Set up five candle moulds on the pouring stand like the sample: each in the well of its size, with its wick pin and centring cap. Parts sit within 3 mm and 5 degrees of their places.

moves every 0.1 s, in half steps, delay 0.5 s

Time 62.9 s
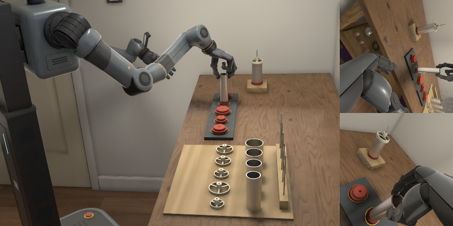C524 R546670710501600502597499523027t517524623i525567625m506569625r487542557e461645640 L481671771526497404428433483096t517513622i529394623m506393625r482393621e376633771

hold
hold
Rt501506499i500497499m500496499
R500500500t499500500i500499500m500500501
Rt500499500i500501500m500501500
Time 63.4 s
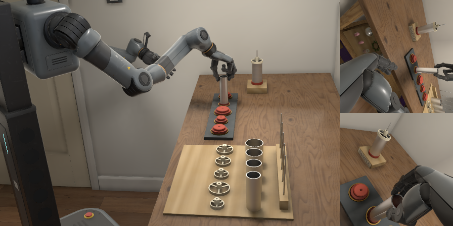C524 R546671710501600502597498523027t517524623i525567625m506569625r487542557e461645640 L481671771526497404428433483096t517513622i529394623m506393625r482393621e376633771

R500494500t500499500i500502500m500502500
R500478497500502500500t500499500i500503500m500503500
R500460490500504500500t500498500i500503500m500503500
R501460462500506500500t500492500i501509500m500508500r500499504
R500470428500510500500t500487500i501513500m500512500r500499505
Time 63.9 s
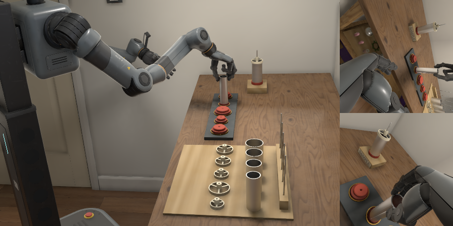C524 R546671710501600502597498523029t517523624i525568625m506569625r487542557e461645640 L481671771526497404428433483096t517513622i529394623m506393625r482393621e376633771

R501488405499512502500t500490500i501511500r500499505
R500498393499514502500r500499505
R500504391499514502500r500499505
R500504391499516502500
R501504392500518500500
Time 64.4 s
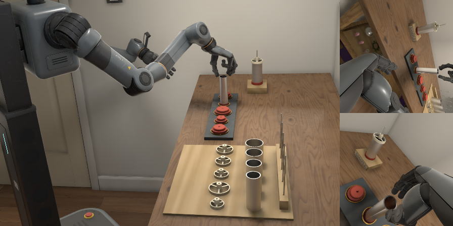C524 R546664705501600502598498519042t517517624i526575625m506576625r487542559e461646636 L481672771526497404428433483096t517513622i529394623m506393625r482393621e376633771

R501504392500518500500
R501504392499518502500e478506445
R500504391499518502500
R500504391497520500500
R500504393497520500500
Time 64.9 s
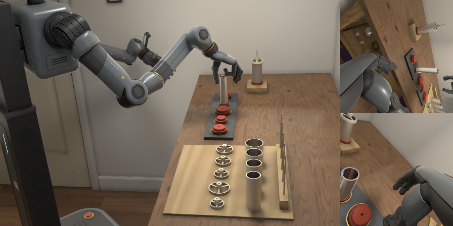C524 R546664676501600502600499505058t517509624i527584625m506584625r487540566e455651620 L481671771526497404428433483096t517513622i529394623m506393625r482393621e376633771

R500504393499520502500
R501504392499522502500
R501504392500522500500
R500504391500520500500
R499504392499520502500
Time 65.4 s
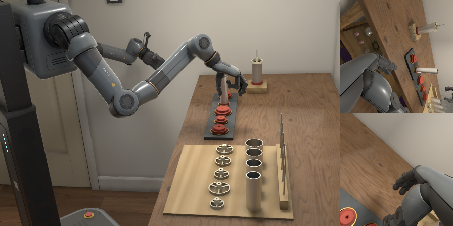C524 R546665646501600501599499488058t517509624i527584625m506584625r487540566e448652607 L481671771526497404428433483096t517513622i529394623m506393625r482393621e376633771

R499504392497520500500
R500504393497520500500e488490467
R501504392500520500500e491488467
R500504391500520500500
R499504392500518500500
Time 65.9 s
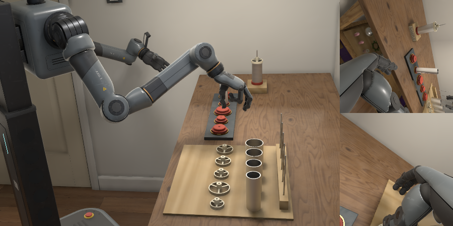C524 R546666616501600501595500469058t517509624i527584625m506584625r487540566e443652599 L481671771526497404428433483096t517513622i529394623m506393625r482393621e376633771

R500504391497516500500
R501504392497516500500
R500502393500516500500
R499504392500514500500
R500504391498512499500
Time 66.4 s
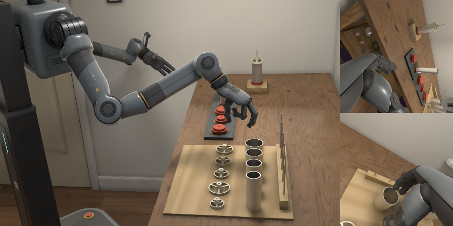C524 R547667587500600501587500452058t517509624i527584625m506584625r487540566e440649591 L481671771526497404428433483096t517513622i529394623m506393625r482393621e376633771

R500504393498510499500
R499502398498508499500
R500502406
R500502422
R500500435
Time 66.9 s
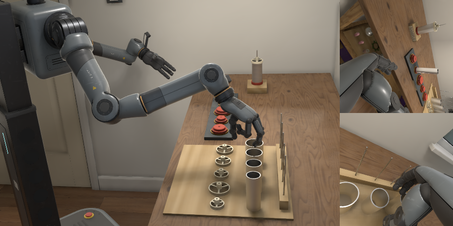C524 R547668557500600501580501440058t517509624i527584625m506584625r487540566e442644584 L481671771526497404428433483096t517513622i529394623m506393625r482393621e376633771

R499500448
R501500462
R499500479
hold
hold
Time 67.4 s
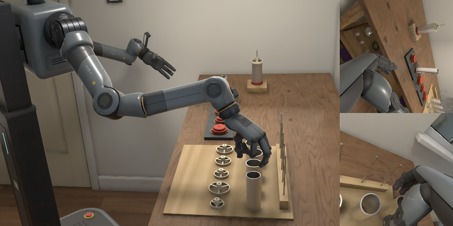C524 R547669532500600500577500436058t517509624i527584625m506584625r487540566e446637579 L481671771526497404428433483096t517513622i529394623m506393625r482393621e376633771

hold
R500516500t500505500i500496500m500495500
R501532498
R501536498t500505500i500496500m500494500
R500532500t500504500i500495500m500494500
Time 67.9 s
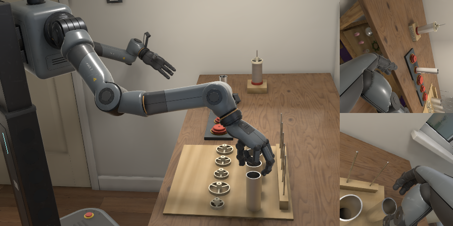C524 R547669525500600500577500436058t517509624i527584625m506584625r487540566e447634578 L481671771526497404428433483096t517513622i529394623m506393625r482393621e376633771

R500524500t500504500i500495500m500494500
R500514500500500500500t500504500i499494500m500494500
Rt500504500i499494500m500494500
Rt500504500i499494500m500494500
Rt500499500i499494500m500499500
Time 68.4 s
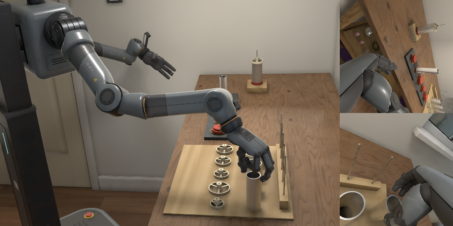C524 R547676524500600500577500436047t517515624i526579625m506577625r487540566e447636579 L481671771526497404428433483096t517513622i529394623m506393625r482393621e376633771

Ri499494500m500500499
Rt500504499i500498499m500496498
Rt501510499i500498499m500494499r500500499
R500502500t501511499i500498499m500495499r500500497
Rt501511498i500496499m500495498
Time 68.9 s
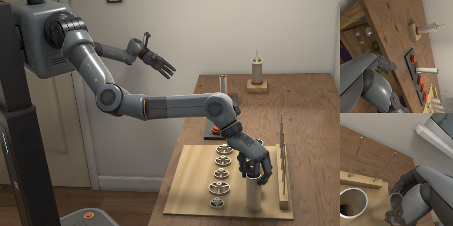C524 R547678524500600500577500436036t517518624i526570625m506571626r487540566e448636579 L481671771526497404428433483096t517513622i529394623m506393625r482393621e376633771

Ri500495499m500494498r500500497
Rr500500497
R499496502r500500497
R497478503500498500500r500500497
R492460506500496500500
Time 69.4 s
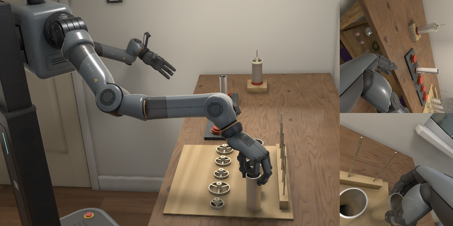C524 R547678524500600500577500436034t517519624i526569625m506570625r487540564e448636579 L481671771526497404428433483096t517513622i529394623m506393625r482393621e376633771

R471448523500492500500r500501497e460510482
R446452541500490500500t500511499
R431468557500486500500t500512498i500494499m500493498
R428486571502484501500t501514498m500492498r500501499
R438496584502482501500
R454498597502480501500r500501499
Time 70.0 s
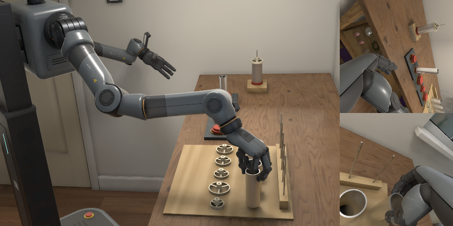C524 R546673526500600500579500438034t517519623i525569625m506570625r487540559e443637577 L481671771526497404428433483096t517513622i529394623m506393625r482393621e376633771

R468498604502478501500m500492497r500501499
R479498607502478501500
R486498608502478501500
R490498609502476501500e485510511
R493500609502476501500e490508509
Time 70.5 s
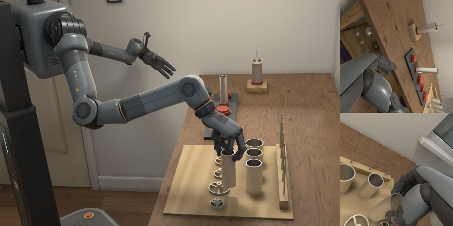C524 R529667544501600499587499450034t517519624i525568625m506570625r487542557e423647579 L481671771526497404428433483096t517513622i529394623m506393625r482393621e376633771

R495498610502476501500
R495498610502476501500
R495498610502476501500
R493498609502476501500
R494498607502476501500
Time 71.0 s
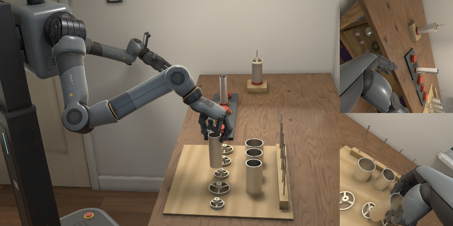C524 R524666573501600499595499469033t517519624i525568625m506569625r486543556e417652584 L481671771526497404428433483096t517513622i529394623m506393625r482393621e376633771

R494498607500476500500
R494496607500478500500
R495496610502480501500
R496498608502480501500
R501498608500482500500
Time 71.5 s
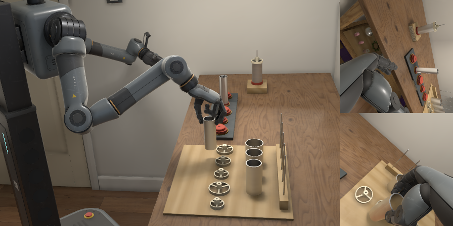C524 R522666603500600500600500491033t517519624i525568625m506569625r486543556e418654588 L481671771526497404428433483096t517513622i529394623m506393625r482393621e376633771

R508498606500484500500
R520498605503484500500
R532498599503486500500
R545498587500492500500
R552498572500496500500
